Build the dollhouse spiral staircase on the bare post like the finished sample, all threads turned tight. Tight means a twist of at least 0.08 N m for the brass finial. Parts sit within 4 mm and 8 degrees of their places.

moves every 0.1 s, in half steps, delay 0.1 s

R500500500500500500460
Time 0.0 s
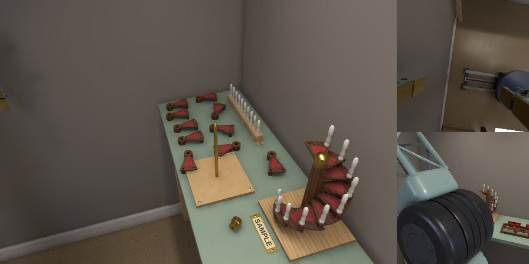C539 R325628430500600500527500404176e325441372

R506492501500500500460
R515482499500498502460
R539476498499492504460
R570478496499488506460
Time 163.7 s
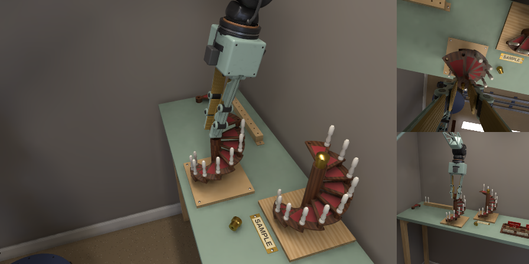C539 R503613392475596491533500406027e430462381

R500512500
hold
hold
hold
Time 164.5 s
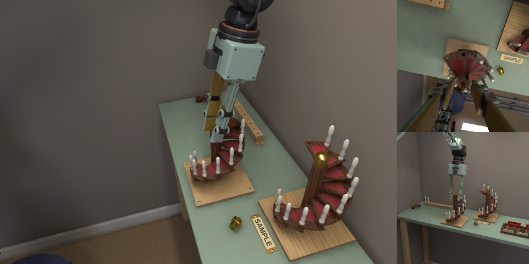C539 R503611392476597491533499405044e430460381

R517438516498514498500
R526446534496524497500
R530464555497532495500
R531490586497542493500
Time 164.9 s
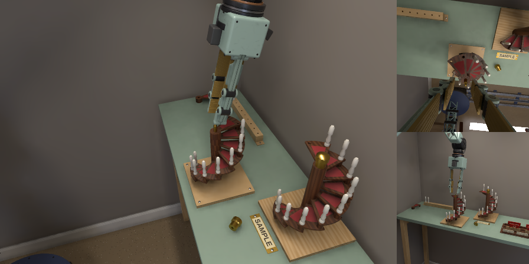C539 R507600396477597493520498402044e428458381

R529508608500550492500
R526522622500554492500
R526530624500556490500
R525534626502556490500
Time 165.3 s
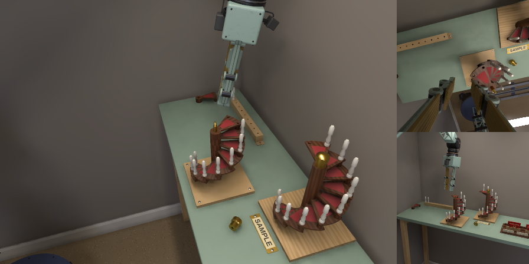C539 R514603422481598499479495402044e430465393

R523536625502554488482
R525538626500554488500
R523540627500554488500
R523540625500554488500
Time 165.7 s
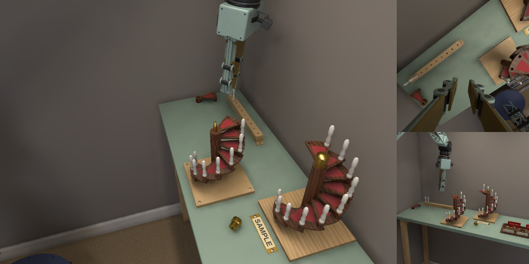C539 R518609445487599503447496415027e430471403

R522542623498554489500
R524542623498554489500
R524544623496554489500
R522548621496552489500
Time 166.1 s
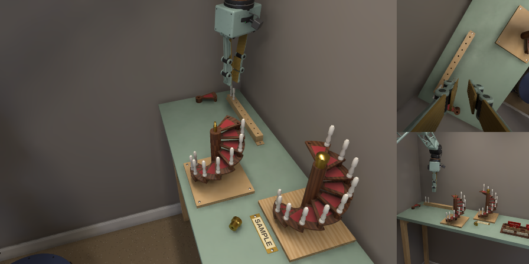C539 R523617470494600503419497442026e431483418

R521550615496548491500
R518554591497538493500
R515554564499528494500
R507550536
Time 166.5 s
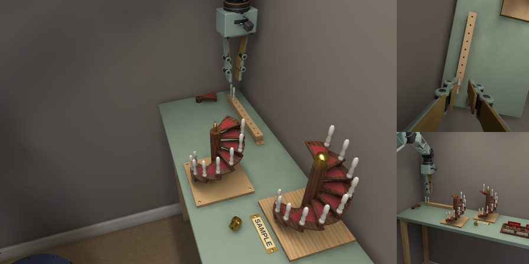C539 R527627491498600499405498470026e432504433

R503542515503504496500
R502526502
hold
R500500500502500498500
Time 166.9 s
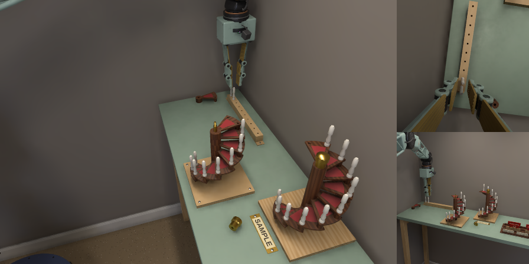C539 R528634494499600499403499474026e433512436

hold
hold
hold
hold
R500512500
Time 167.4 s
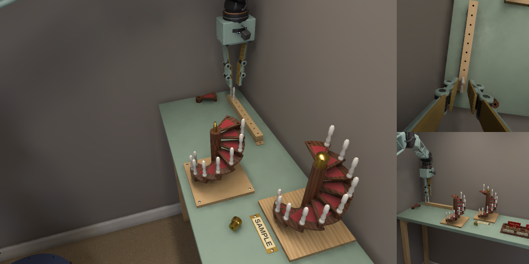C539 R528634494500600500403500474026e433511436

R500526500
R500542500
R500546500
R500540500
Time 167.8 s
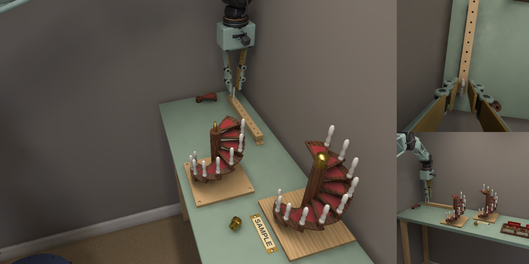C539 R528640494500600500403500474026e433514437

R500532500
R500516500
R500504500
R500498500
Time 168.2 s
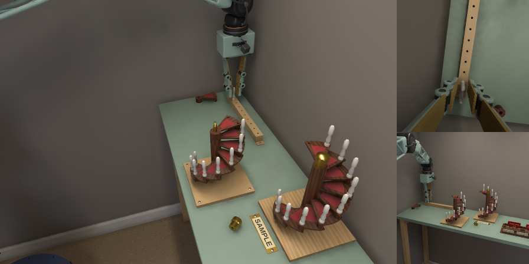C539 R528646494500600500403500474026e434518437

R500500500500500500474
hold
hold
hold
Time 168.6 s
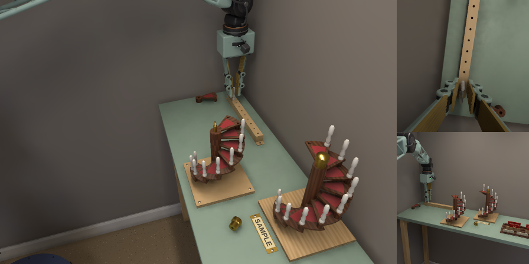C539 R528646494500600500403500474015e434518437

hold
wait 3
R500482500
R500462500
R498436498
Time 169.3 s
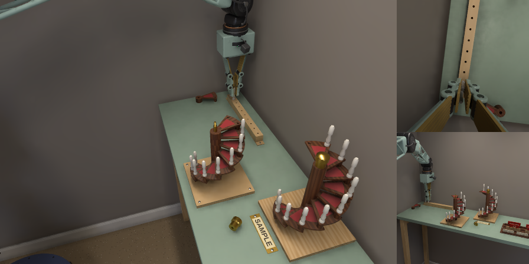C539 R528643494500600500403500474008e433515437

R498428489500498500500
R497426465500494500500
R495432434500490500500
R493438405500486502500
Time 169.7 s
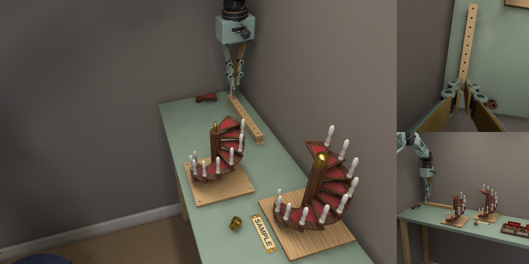C539 R527631491501600500404501472008e432504434

R492438388499482504500
R490440381499480504500
R490444378497480504500
R491446376495482503500
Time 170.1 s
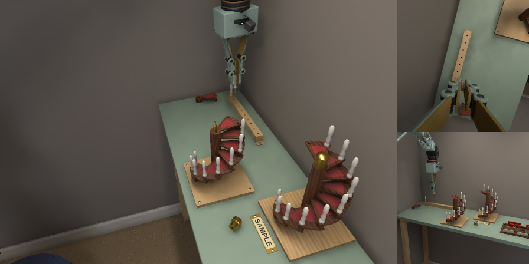C539 R526618469502600502408502461008e429482420

R492448378495482503500
R490448378497480504500
R491448376497480504500
R491448376497480504500
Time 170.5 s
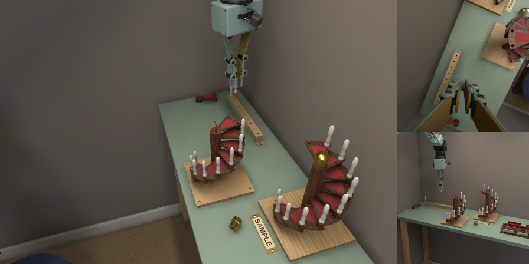C539 R524607444502600501414502448008e426465405

R493452376495480503500
R493456376495480503500
R492462380495480503500
R492476398497484504500
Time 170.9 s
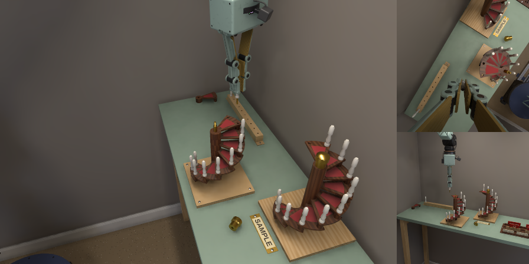C539 R522597418501600501423502436008e422453389

R496492422497488504500
R499512455496492501500
R500526480
R501522496
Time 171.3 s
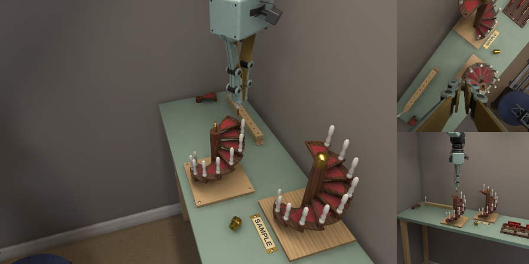C539 R520594401500600501429501429008e421449380

R502510500
R500500500500500500500
hold
hold
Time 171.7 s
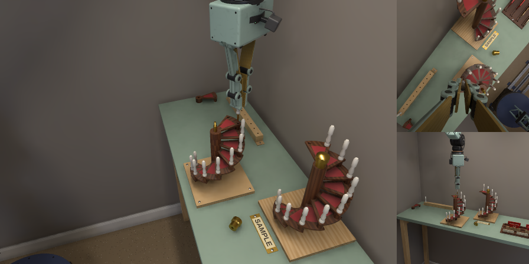C539 R520597400500600499430500429008e422450380

R500508500
R500518500
R500522500
R500520502
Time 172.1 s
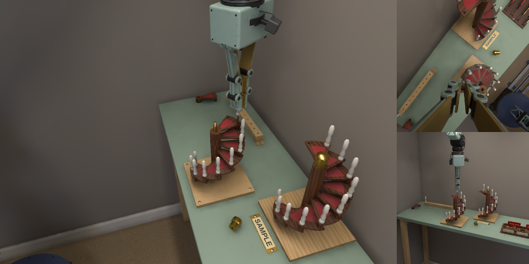C539 R520599400500600500430500429008e423451380

R497518504
R497520505
R499520504
R500520502
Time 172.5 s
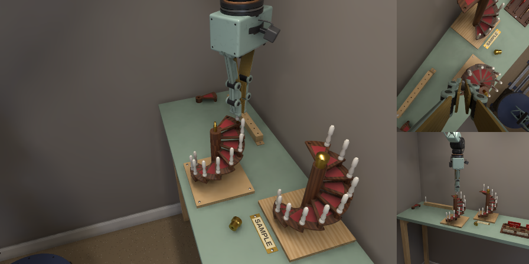C539 R520603401500600500430500429008e424453381

hold
R500508500
hold
hold
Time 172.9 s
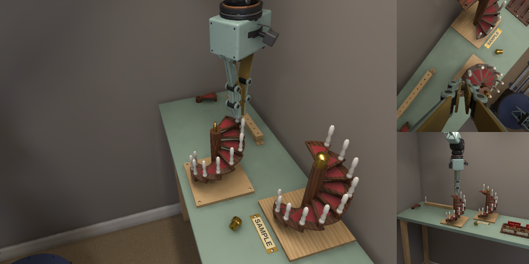C539 R520605401500600500430500429008e425454381

R500500500
R498494500
R498494502
R497498504
